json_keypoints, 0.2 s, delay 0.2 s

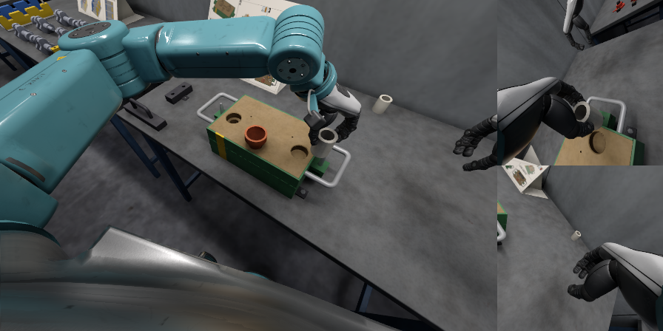R 480 -330 203, 0 1 -100, 100 0 0, 24, tips 15 27 124, 24 67 125, 6 66 125. L 450 -52 202, 1 -1 -100, -57 82 -1, 37, tips 15 -21 124, 24 -73 125, 6 -73 125. Base. Camera 126 21 526, 52 17 -84, 30 -95 0
{"right": {"points": [479.8, -330.3, 323.3, 458.2, -329.6, 203.2, 502.2, -329.7, 203.4], "thumb": [15.0, 27.3, 124.3], "index": [23.6, 66.6, 125.3], "middle": [6.0, 66.0, 125.3]}, "left": {"points": [448.8, -50.8, 321.9, 433.6, -28.6, 201.6, 465.8, -75.1, 202.2], "thumb": [15.4, -21.3, 124.1], "index": [24.1, -72.9, 125.2], "middle": [6.4, -72.8, 124.6]}, "base": [0.0, 0.0, 0.000]}

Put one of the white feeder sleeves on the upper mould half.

{"right": {"points": [479.8, -330.3, 323.2, 458.2, -329.7, 203.1, 502.0, -329.8, 203.2], "thumb": [15.2, 27.6, 124.9], "middle": [6.4, 65.9, 124.9]}, "left": {"points": [467.3, -11.6, 292.3, 456.6, 5.6, 172.2, 478.9, -29.6, 172.4], "thumb": [16.5, -40.7, 119.1], "index": [22.5, -61.5, 122.2], "middle": [6.3, -63.3, 122.0]}, "base": [-0.1, -0.2, 0.000]}
